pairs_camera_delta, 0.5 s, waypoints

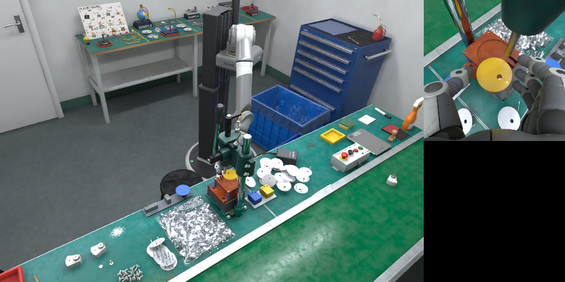R 89 152 1495, -24 96 -15, -96 -21 19, 83, tips 0 -54 176, 30 52 178, 0 52 178, -30 52 178. Base. Camera 1937, 3 -79 -62

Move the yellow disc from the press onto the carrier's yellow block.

position x=+0 y=+0 z=+0 rotation rx=+0.0 ry=-0.1 rz=+0.0 grip=-14 thumb thumb_x=+0 thumb_y=+7 thumb_z=+0 index index_x=+0 index_y=-8 index_z=+0 middle middle_x=+0 middle_y=-8 middle_z=+0 ring ring_x=+0 ring_y=-8 ring_z=+0 | base forward=+0 left=+0 turn_left=+0.0
